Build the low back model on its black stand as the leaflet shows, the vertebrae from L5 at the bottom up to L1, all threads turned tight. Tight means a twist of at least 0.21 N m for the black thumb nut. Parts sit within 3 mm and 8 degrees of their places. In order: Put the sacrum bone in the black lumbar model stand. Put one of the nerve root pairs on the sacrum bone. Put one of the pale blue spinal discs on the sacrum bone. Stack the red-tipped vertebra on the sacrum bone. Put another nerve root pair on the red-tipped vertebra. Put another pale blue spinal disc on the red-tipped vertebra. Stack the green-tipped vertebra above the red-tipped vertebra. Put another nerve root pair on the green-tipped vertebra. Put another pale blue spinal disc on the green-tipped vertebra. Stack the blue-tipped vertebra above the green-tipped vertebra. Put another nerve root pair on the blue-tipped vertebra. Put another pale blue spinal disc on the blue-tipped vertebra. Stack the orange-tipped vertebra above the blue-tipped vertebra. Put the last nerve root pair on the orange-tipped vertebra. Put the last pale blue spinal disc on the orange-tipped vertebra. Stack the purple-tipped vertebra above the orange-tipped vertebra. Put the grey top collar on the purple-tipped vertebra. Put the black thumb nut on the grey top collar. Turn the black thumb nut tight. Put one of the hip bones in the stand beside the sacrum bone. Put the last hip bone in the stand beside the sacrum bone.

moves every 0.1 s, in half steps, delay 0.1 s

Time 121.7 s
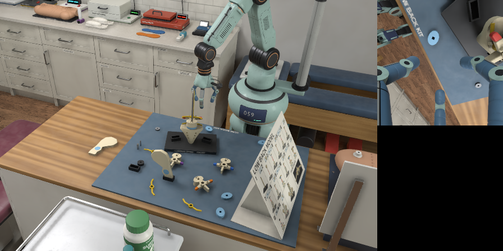C535 R528722617502600500405502468070t500457646i537521646m463521646e578599654

R550598503500492502500
R544578507498492502500
R533552508498494502500
R517526506
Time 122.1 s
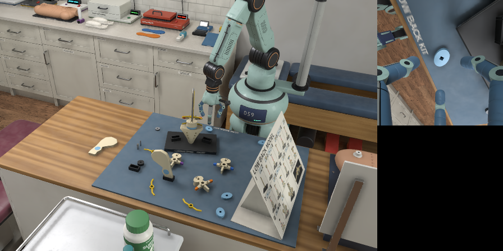C535 R537742618500600500407500462070t500457646i537522646m463521646e572605646

R506508503500498500500
hold
hold
R500516500
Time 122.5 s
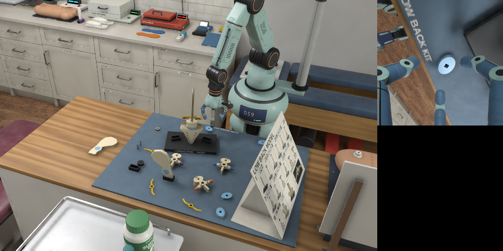C535 R540746618500600500408500461070t500457646i537522646m463521646e571606644

R502532500
R502538500
R502534500
R502530500
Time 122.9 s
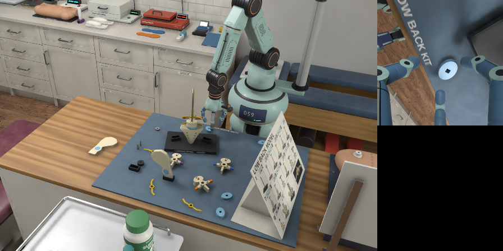C535 R540751619500600500408500461070t500457646i537522646m463521646e568609641

R500526500
R500516502
hold
hold
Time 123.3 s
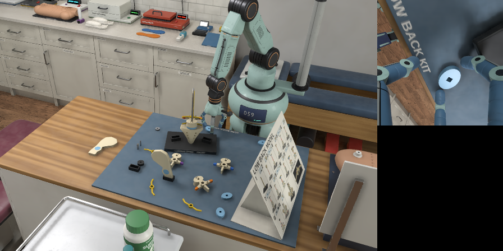C535 R540756619500600500408500461070t500457646i537522646m463521646e564612638

hold
Rt500512500i490494500m510494500
hold
Rt500512500i490494500m510494500
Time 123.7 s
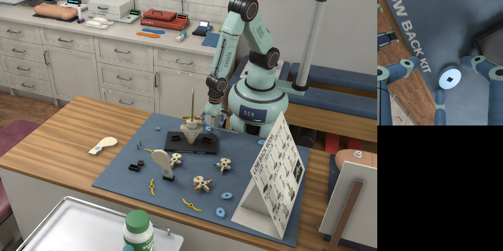C535 R540756619500600500408500461066t500460647i536521646m465520646e564612638

Rt500501500i498499500m502499500
Rt500502499i495498498m505498498
Rt500503498i492497497m507497497
hold
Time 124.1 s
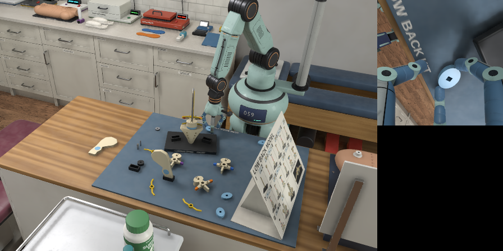C535 R540756619500600500408500461050t500469646i530516647m471516647e564612638

Rt500505499i491496498m509496498
Rm509497498
hold
hold
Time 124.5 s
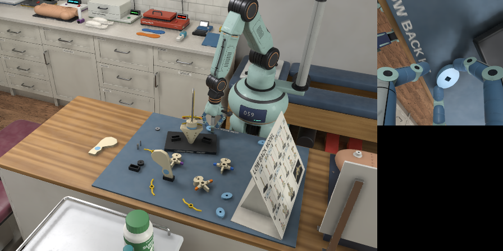C535 R540756619500600500408500461044t500475645i529513646m471513646e564612638

hold
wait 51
R500480500
R498456498
R493432491500504500500
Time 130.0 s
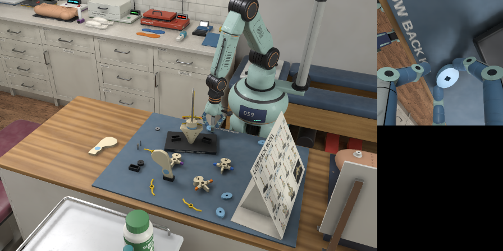C535 R540755619500600500408500461043t500475645i529513646m471513646e565611639

R488414485500508498500
R480400476500514498500
R475388469500518498500
R477382471500520498500
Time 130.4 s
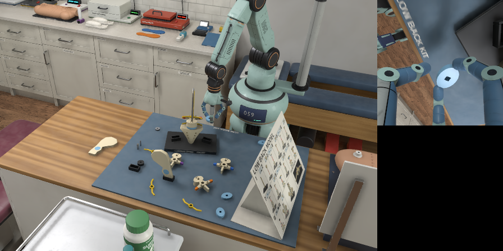C535 R538737616500600499406500466043t500475645i529513646m471513646e575603648

R478380476500524498500
R482382478500532498500
R482382476500542500500
R481386472502558500500
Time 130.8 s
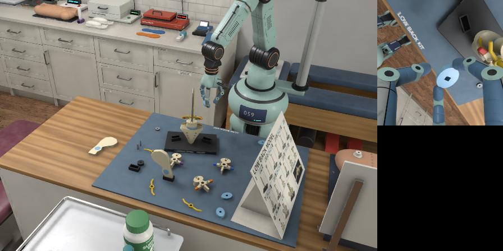C535 R533711610501600499401501485043t500475645i529513646m471513646e585597657

R476392465502574498500
R472412461502584498500
R470436459502588500500
R470450457502588500500
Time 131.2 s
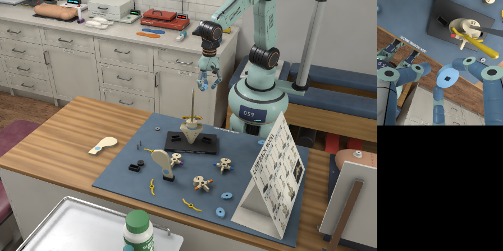C535 R528688603501600500406501535043t500475645i529513646m471513646e587596659

R471458455500588500500
R472462457500590500500
R474462459500588500500
R476464461500586500500
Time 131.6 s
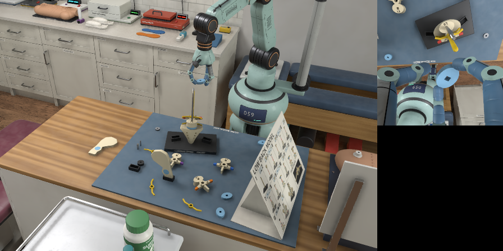C535 R522679594500600500448500585043t500475645i529513646m471513646e582598653

R480472464500580500500
R487498474500558500500
R494522485500534500500
R497522494500516500500
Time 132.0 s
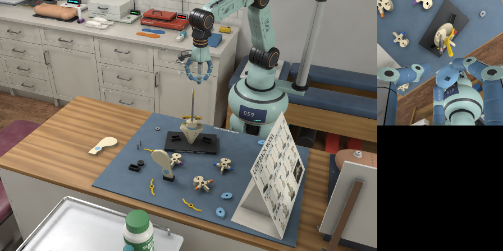C535 R517673587501600500501500600043t500475645i529513646m471513646e578601648

hold
hold
hold
hold
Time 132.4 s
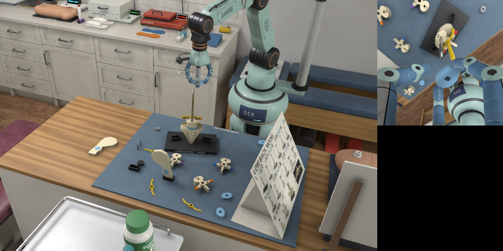C535 R517676586501600500508500600043t500475645i529513646m471513646e577602647

hold
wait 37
R489504489504498502500
R480508478508498503500
R477514473510498503500
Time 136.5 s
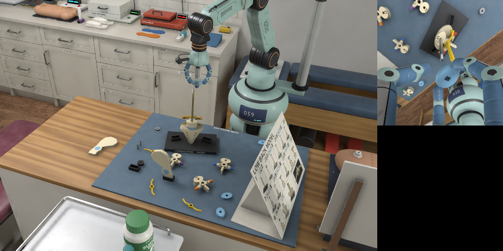C535 R516677584500600502507498600043t500475645i529513646m471513646e576603646

R480518478508496503500
R491518489
R498514498
R500508502
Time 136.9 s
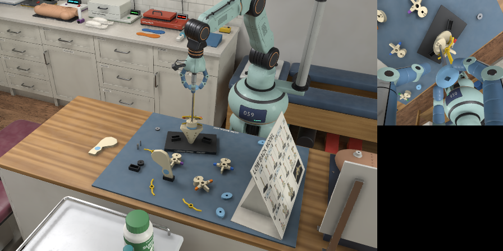C535 R512680581498600507506494600043t500475645i529513646m471513646e572607640

hold
hold
hold
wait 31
R500518500
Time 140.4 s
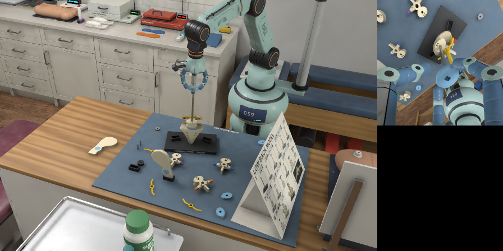C535 R512681581498600506506494600043t500475645i529513646m471513646e572607640

R500534500t500499500i492499498m508499498
R500542498500502498500t500498501i493500499m507500499
R500538498504502498500t500498501i494500499m506500499
R500532496528502497500t500498501
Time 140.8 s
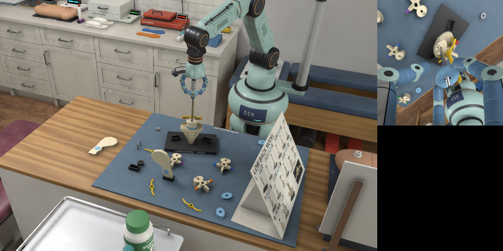C535 R512688581499600507506493600044t500474645i529513646m471513646e571608639

R501520494553502498500i494500499m506500499
R499514492553502498500t500499500i494501499m505501499
R498508496538502498500t500499500i495501499
R500504500522502498500
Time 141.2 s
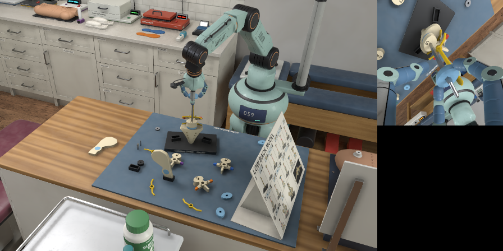C535 R512692580501593537507463592046t500472646i529514646m471514646e565620626

R502500502
hold
hold
hold
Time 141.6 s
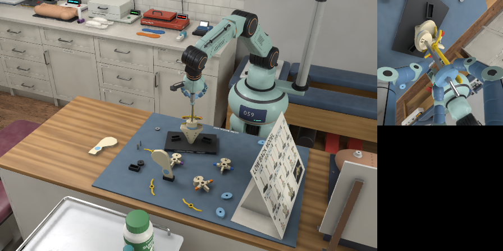C535 R512692581502590543508457590046t500472646i529514646m471514646e564624622

R500500500
hold
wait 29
R500504500
R500522500500496500500
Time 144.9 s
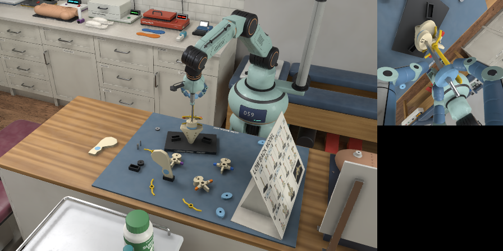C535 R512692581502590543507457590046t500472646i529514646m471514646e563625622

R500544500500494500500
R500560500500492500500
R500568500500490500500
R500570500500490502500
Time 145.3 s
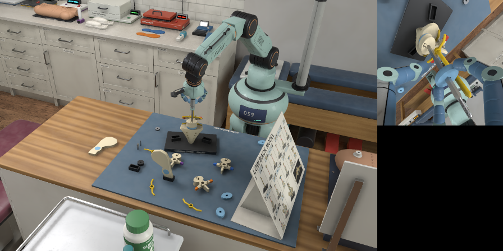C535 R512700581501590543504457590046t500472646i529514646m471514646e563626621

R500572500500490502500
R500570498498492500500
R500562498498494500500
R500544500
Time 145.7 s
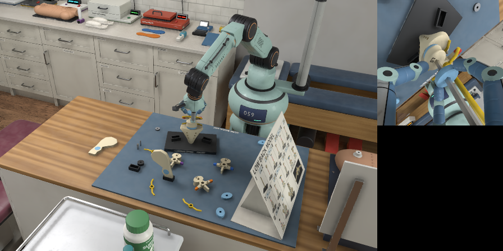C535 R512716581497590543498457590046t500472646i528514646m471514646e563629619

R500530500500498500500
R500516500
hold
Rt500497501i498501500m502501500
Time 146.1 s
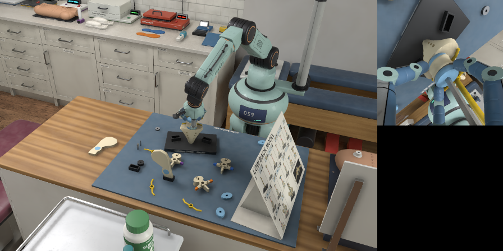C535 R512723581497590543496457590046t500472646i528515646m471514646e562631617

Rt500492501i503503500m498504500
Rt500489500i505505500m495505500
Rt500492500i505505500m495505500
Ri504503500
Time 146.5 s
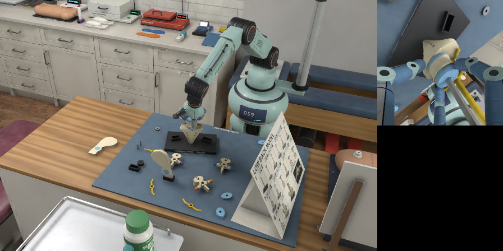C535 R512723581497590543496457590055t500465646i531517646m469517646e562631617

Ri502501500
hold
hold
R499480492
R500456480500498500500
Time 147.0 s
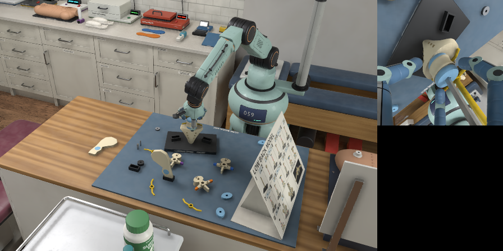C535 R512723581497590543496457590063t500461646i534520646m465520646e562631617

R509440473498494498500
R517430470498488496500t500493500i505503500m495503500
R531414469499478494500t500481500i516509500m485509500
R546402467497470492500t500475500i521512500m479512500
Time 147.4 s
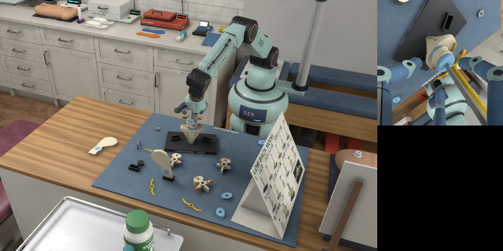C535 R514711575496591542491458590066t500459646i535520646m464521646e564629617

R560402468495464489500i517510500
R572412470495458487500
R584428469496450485500
R598442468496442483500
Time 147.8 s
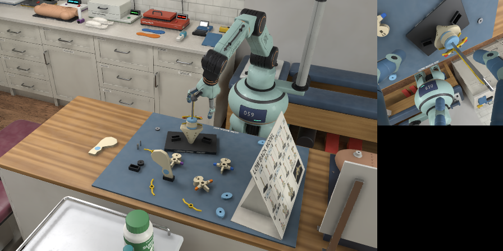C535 R526690568492592537464462585113t500435647i555532647m445532646e573621620

R610458472494438483500
R613470476494436483500
R614484484494434483500
R620492491496432483500
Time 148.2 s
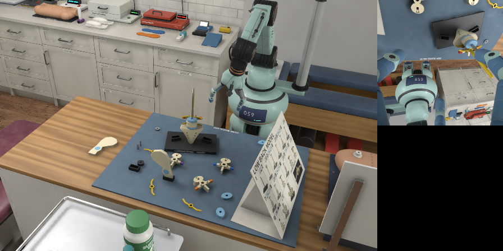C535 R549680562487595529426472561115t500435646i556533647m444532646e586612625

R621494499496432483500
R618498505496434483500
R617500513496434483500
R616504521494432483500
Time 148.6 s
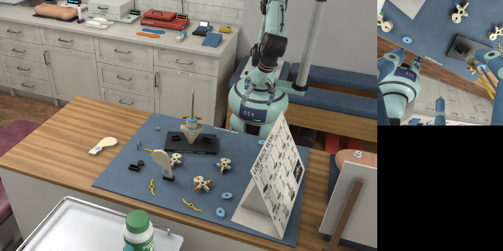C535 R575679560486597518403483516115t500435646i556533647m444532646e597604634

R616514527494430485500
R610528528495432487500
R602548527495436489500
R590568524495442489500
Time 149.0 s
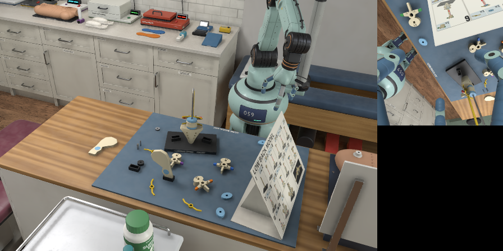C535 R600683565489599508407492465115t500435646i556533647m444532646e605598644

R576586522497448492500
R560600519497458494500
R545608515497468494500
R536614516496476496500
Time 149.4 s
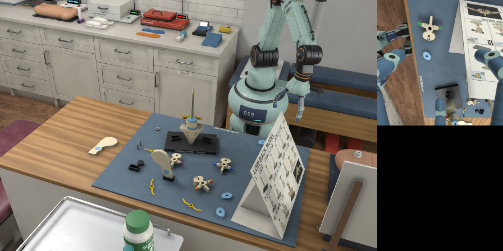C535 R617700570492600501427495432115t500435646i556533647m444532646e609598645

R528614521496480496500
R525614529498480496500
R522610535498480496500
R522604541498482496500
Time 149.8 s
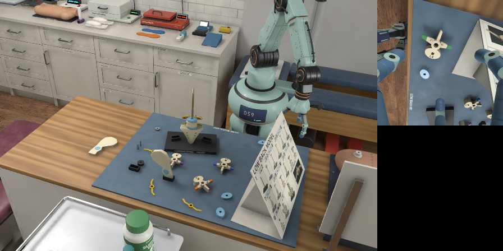C535 R624725575495600499440496420115t500435646i556533647m444532646e612602636

R518582538498486496500
R513554530498490496500
R506526517498494496500
hold
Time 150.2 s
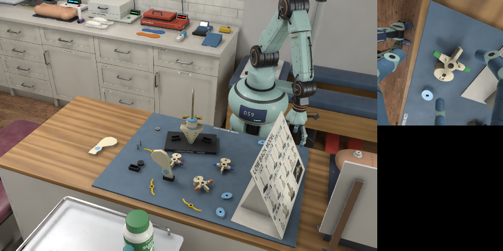C535 R628743582497600497449496414115t500435646i556533647m444532646e616607629

hold
hold
R500516496
R499532494
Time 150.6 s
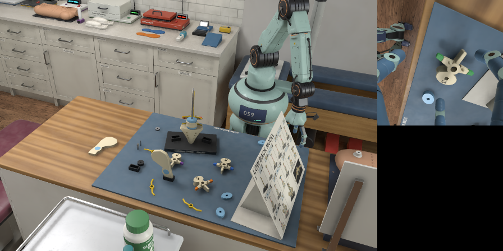C535 R628744583498600497450497413115t500435646i556533647m444532646e616607629

R499538494500502502500
R500536496
R500532498
R500526500
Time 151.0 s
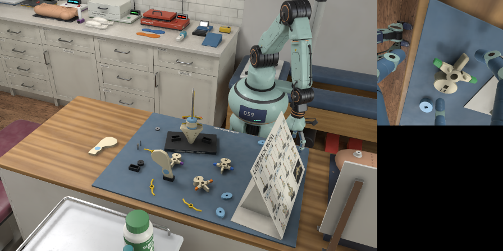C535 R628751582498600497449496414115t500435646i556533647m444532646e617612623

R500514500
R500504500
hold
Rt500509500i495497500m506497500
Rt500515500i490494500m511494500
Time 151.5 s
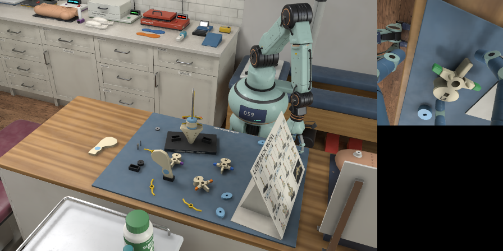C535 R628755582498600497449496414115t500435646i556533647m444532646e618614620

Ri490494500m511493500
Rt500506500i491494500m505497500
Rt500502500i501501500m500500501
Rt500502500m500501500
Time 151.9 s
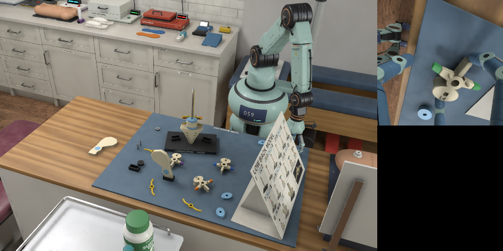C535 R628755582498600497449496414093t500449647i549527647m451527646e618614620

Rt500494500i495499500m507497500
Rt500497500i489495499m512494499
Ri489494500
Rt500501500m510496500
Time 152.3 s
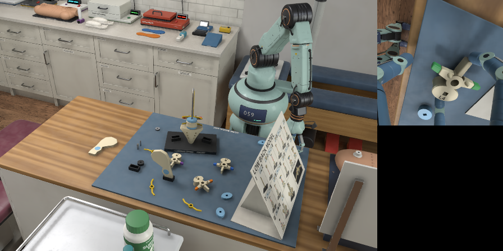C535 R628755582498600497449496414094t500446647i549527647m452526646e618614620

Rt500501500i490497500
hold
hold
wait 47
R500480500
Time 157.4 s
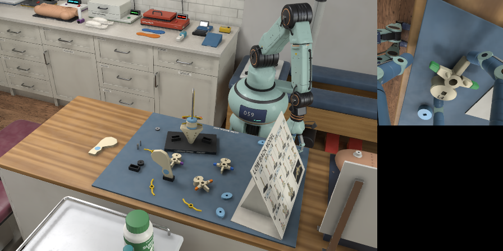C535 R628755582498600497449496414091t500447647i549525647m453524647e618614620

R498458500500498500500
R484434496500492500500
R466420494502486502500
R445412492502476502500
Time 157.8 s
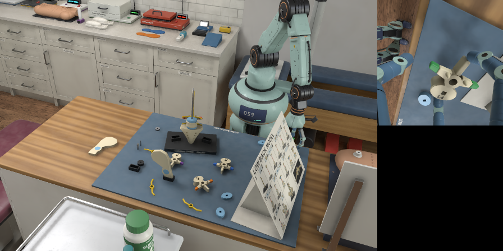C535 R626744581498600497453496412091t500447647i549525647m453523647e616609626

R426410492504466502500
R418410497506462505500
R417410503506460505500
R415412505504456502500
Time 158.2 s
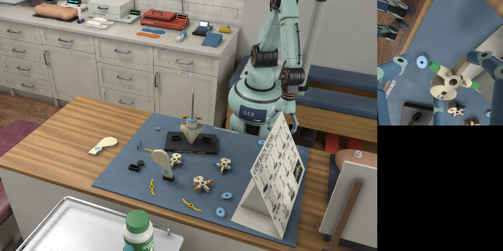C535 R610725581496600498477498403091t500447647i549525647m453523647e607600640

R411416502506454503500
R404420498506450501500
R400426493506446501500
R396434491504446500500
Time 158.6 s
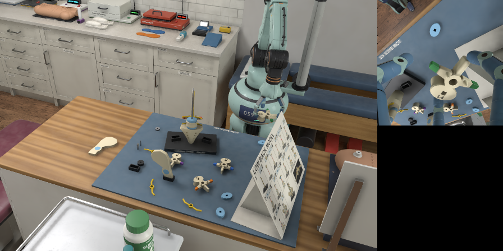C535 R591706581497600500512500401091t500447647i549525647m453523647e601596652

R391440488504446498500
R389446488504446498500
R384450490502444498500
R386452498502444498500
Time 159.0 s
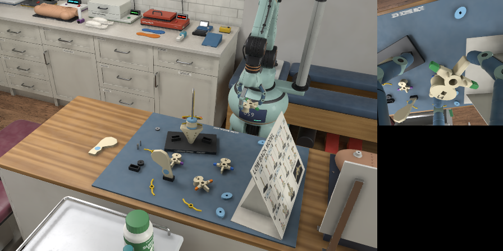C535 R567693579499600502551502414091t500447647i549525647m453523647e596596653

R387452504500444498500
R386450514500444498500
R387452522498446498500
R390452530498446498500
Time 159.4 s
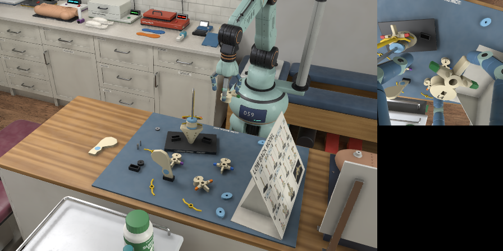C535 R543683581502600502582500443091t500447647i549525647m453523647e589598650

R393450537496446500500
R399452545496446500500
R412462547496452500500
R438490536498464500500
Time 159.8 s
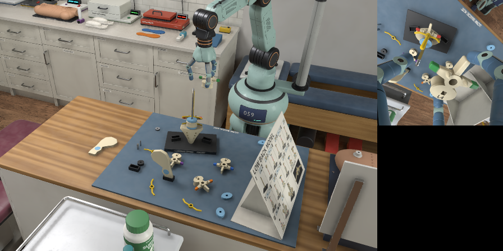C535 R521672589503600500598497479091t500447647i549525647m453523647e581600650

R468518519500482500500
R487520507500492502500
hold
hold
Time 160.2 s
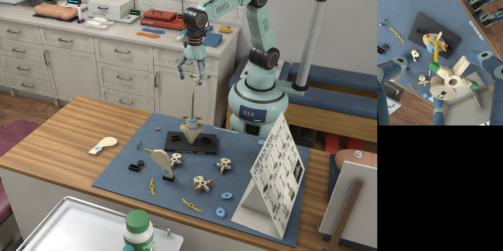C535 R514674593504600499600496492091t500447647i549525647m453523647e577601651

hold
hold
hold
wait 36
R485504494500500498500
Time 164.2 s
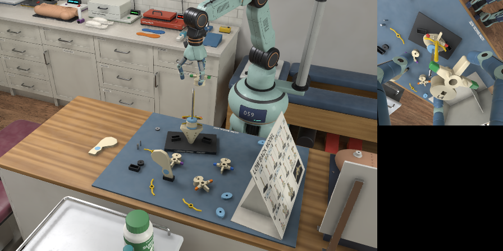C535 R514674593503600499600497492091t500447647i549525647m453523647e577601651

R471508489502498496500
R469514487
R475518489
R486518497500500500500
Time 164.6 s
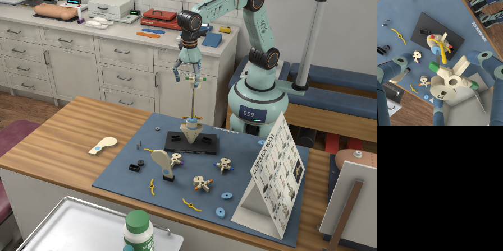C535 R509676591505600500600495493091t500447647i549525647m453523647e572604647

R496516500
hold
hold
hold
